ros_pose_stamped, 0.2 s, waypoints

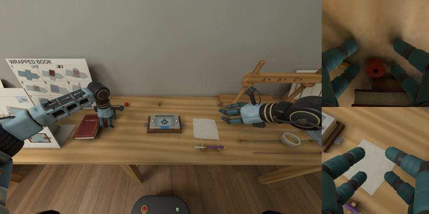R 441 -289 981, 62 35 -71, 50 -87 1, 24, tips 19 -20 131, 19 20 131, -19 20 131, -19 -20 131. L 498 291 837, -1 12 -99, -99 -11 0, 43, tips 19 30 130, 19 -29 131, -19 -30 131, -19 29 131. Base. Head 0 46. Camera 132 -1 1337, 69 0 -72, 0 -100 0
right_pose: {position: {x: 0.4414, y: -0.2885, z: 0.9806}, orientation: {x: -0.893, y: -0.239, z: -0.371, w: 0.096}}
right_gripper: {position: 0.0238}
right_thumb: {thumb_x: 0.0187, thumb_y: -0.0201, thumb_z: 0.1313}
right_index: {index_x: 0.0186, index_y: 0.0199, index_z: 0.1309}
right_middle: {middle_x: -0.0186, middle_y: 0.0202, middle_z: 0.1312}
right_ring: {ring_x: -0.0186, ring_y: -0.0199, ring_z: 0.1312}
left_pose: {position: {x: 0.4976, y: 0.2906, z: 0.8369}, orientation: {x: -0.742, y: 0.668, z: 0.044, w: 0.042}}
left_gripper: {position: 0.0429}
left_thumb: {thumb_x: 0.0188, thumb_y: 0.0297, thumb_z: 0.1304}
left_index: {index_x: 0.0186, index_y: -0.0295, index_z: 0.1309}
left_middle: {middle_x: -0.0186, middle_y: -0.0296, middle_z: 0.1313}
left_ring: {ring_x: -0.0186, ring_y: 0.0295, ring_z: 0.1313}
base: {forward: 0.0000, left: 0.0000, turn_left: 0.000}
head: {pan: 0.001, tilt: 0.801}

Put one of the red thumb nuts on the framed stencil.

right_pose: {position: {x: 0.4419, y: -0.2882, z: 0.9805}, orientation: {x: -0.893, y: -0.239, z: -0.370, w: 0.095}}
right_thumb: {thumb_x: 0.0187, thumb_y: -0.0199, thumb_z: 0.1313}
right_index: {index_x: 0.0186, index_y: 0.0200, index_z: 0.1310}
right_middle: {middle_x: -0.0186, middle_y: 0.0204, middle_z: 0.1312}
right_ring: {ring_x: -0.0186, ring_y: -0.0205, ring_z: 0.1310}
left_pose: {position: {x: 0.4973, y: 0.2920, z: 0.8343}, orientation: {x: -0.742, y: 0.667, z: 0.047, w: 0.043}}
left_gripper: {position: 0.0312}
left_thumb: {thumb_x: 0.0188, thumb_y: 0.0217, thumb_z: 0.1310}
left_index: {index_x: 0.0186, index_y: -0.0205, index_z: 0.1309}
left_middle: {middle_x: -0.0186, middle_y: -0.0206, middle_z: 0.1313}
left_ring: {ring_x: -0.0186, ring_y: 0.0205, ring_z: 0.1313}
base: {forward: -0.0001, left: 0.0002, turn_left: 0.000}
